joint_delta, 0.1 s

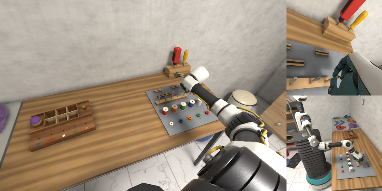R joints 5 59 78 34 -59 44, 426 -669 868, 0 0 -100, 69 -73 0, 0, tips 18 36 106, 19 53 107, 7 43 66, -10 40 59, -21 40 53. Torso joints 348. Base. Head -37 43. Camera 75 -57 1452, 56 -44 -70, -60 -80 2

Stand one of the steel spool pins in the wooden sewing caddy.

R479549537538483528500t501502499i500498499m500501501r500501500l500501500 B500500500 E501500
